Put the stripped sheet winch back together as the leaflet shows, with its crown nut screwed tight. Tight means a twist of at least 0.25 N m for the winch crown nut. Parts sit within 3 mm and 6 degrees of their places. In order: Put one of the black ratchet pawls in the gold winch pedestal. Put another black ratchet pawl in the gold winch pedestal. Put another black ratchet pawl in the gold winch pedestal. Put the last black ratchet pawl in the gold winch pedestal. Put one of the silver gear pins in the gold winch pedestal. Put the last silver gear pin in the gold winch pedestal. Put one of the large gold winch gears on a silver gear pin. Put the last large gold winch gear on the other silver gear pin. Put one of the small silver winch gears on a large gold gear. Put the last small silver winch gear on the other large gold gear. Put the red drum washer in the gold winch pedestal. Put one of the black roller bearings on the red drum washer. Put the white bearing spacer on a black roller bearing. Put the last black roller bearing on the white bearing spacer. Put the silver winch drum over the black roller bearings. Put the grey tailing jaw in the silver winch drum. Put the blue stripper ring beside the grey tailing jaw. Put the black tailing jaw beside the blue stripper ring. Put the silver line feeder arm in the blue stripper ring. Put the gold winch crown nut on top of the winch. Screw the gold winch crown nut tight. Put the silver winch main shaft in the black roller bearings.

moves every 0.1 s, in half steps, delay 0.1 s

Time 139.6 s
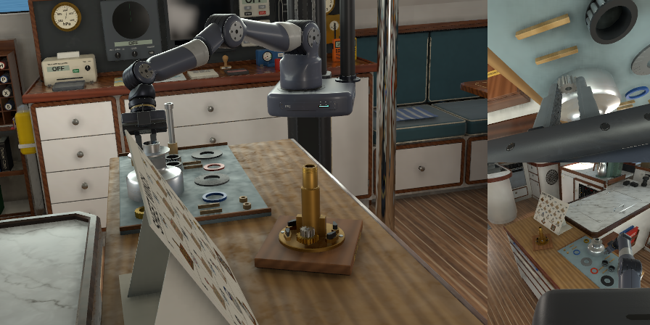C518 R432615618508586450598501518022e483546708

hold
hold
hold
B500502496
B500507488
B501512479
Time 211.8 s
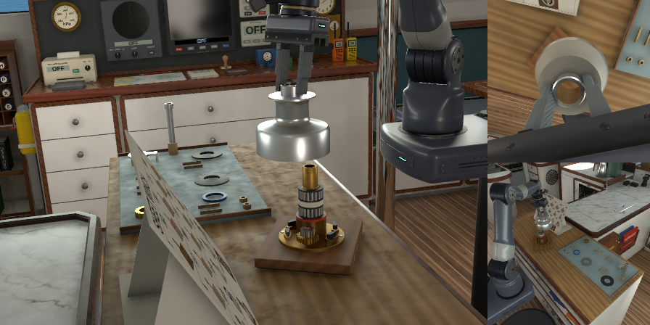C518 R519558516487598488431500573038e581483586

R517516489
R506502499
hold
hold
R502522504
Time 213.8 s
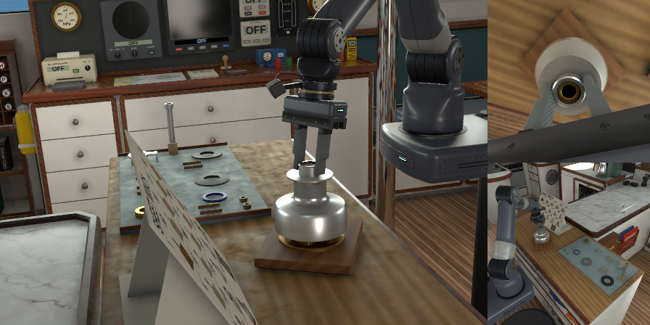C518 R522596513487598488431500572038e574491575

R501512502
R501506502
hold
R502494504500500500500
hold
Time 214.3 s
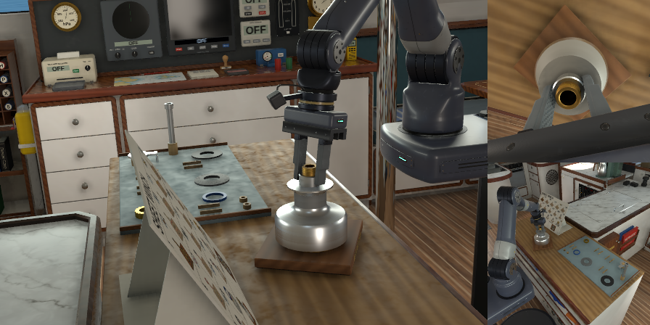C518 R522599513487598488431500572038e573492574

hold
R501498502500500500512
hold
hold
hold
hold
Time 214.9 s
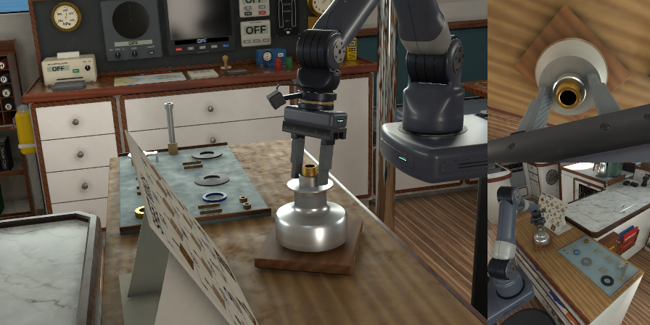C518 R522599513487598488431500572050e573492574

hold
R502464504
R499428510
R484410534500506500500
R468416563501512497506
R457442587503518496500
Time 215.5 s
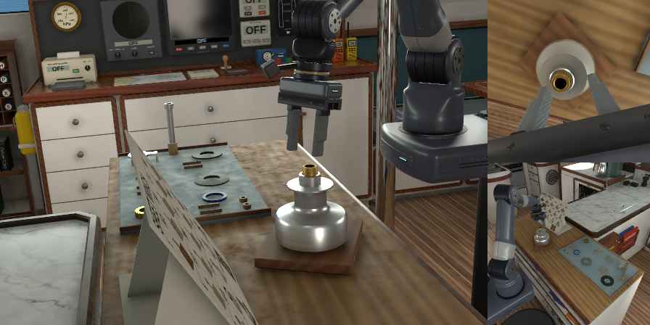C518 R517580522488599489435501576055e577485583

R448470601504524495514
R446490609504526495500
R444504610504526495509
R444514610503526496500
R446522609503526496509
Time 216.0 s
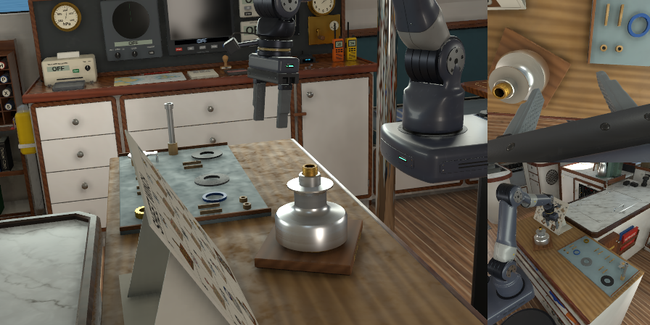C518 R501580552490599494456501590078e572483594

R446528609503528496500
R447532604503526496509
R447536607503526494500
R449540603502526495509
R450546600503526496500
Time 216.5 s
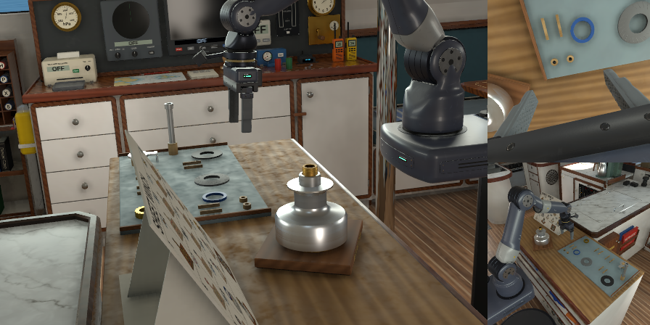C518 R486590581495600498480501598099e561487603

R450550600503526496500
R452556597502526495500
R454562591500526496500
R457570585501522497500
R463574575501516497500
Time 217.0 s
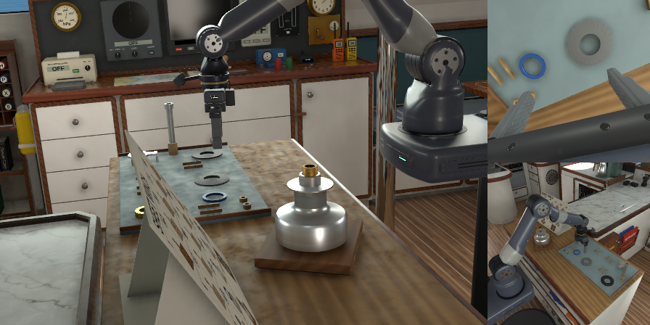C518 R474606604499600499501501600099e545499612

R475574550502510499500
R488564525501504502500
R499538510
R502510504
R502500499500500500500
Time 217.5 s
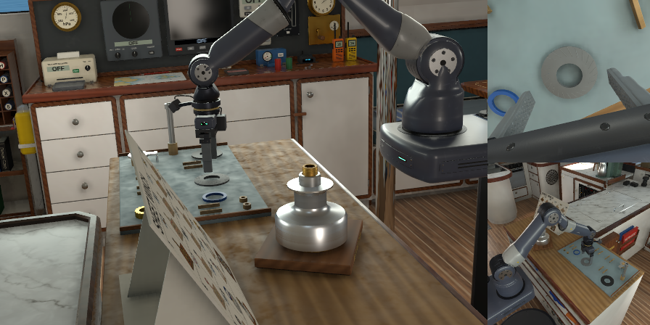C518 R471620612499600500506500600099e537507615

hold
hold
hold
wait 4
R503522501
R502546504
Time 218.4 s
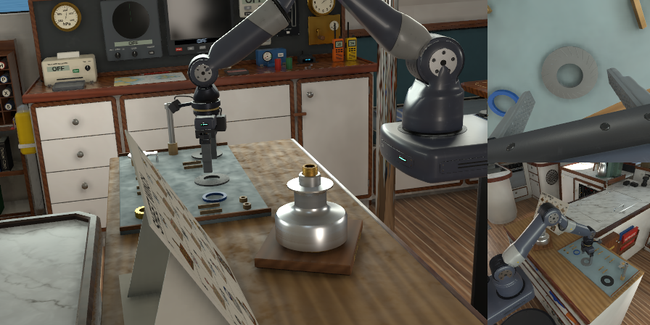C518 R470620611499600500506500600099e536508615

R502548504
R501534502
R503516501
hold
hold
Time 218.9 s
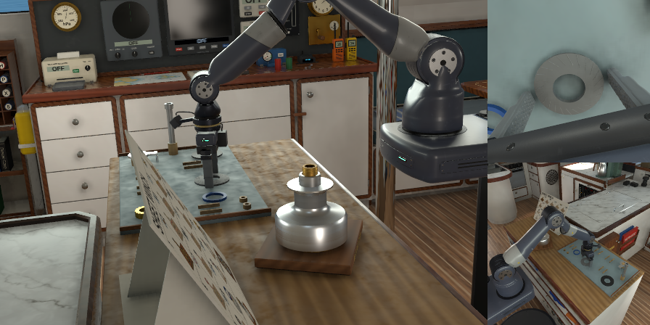C518 R471630612500600500506500600099e533513615

R500498500500500500493
hold
R503500501500500500493
hold
R503498501500500500493
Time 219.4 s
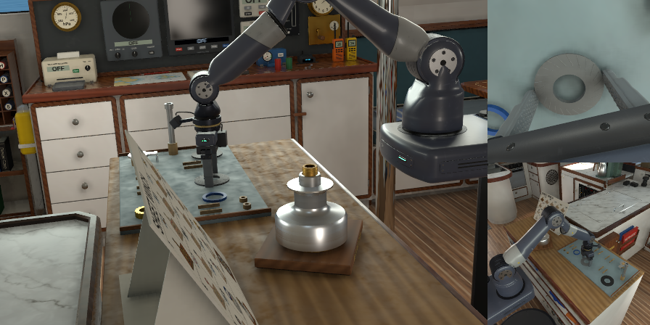C518 R471630612500600500506500600087e533513615

hold
hold
hold
R508468486
R519440467500498500500
R534430438501490502500
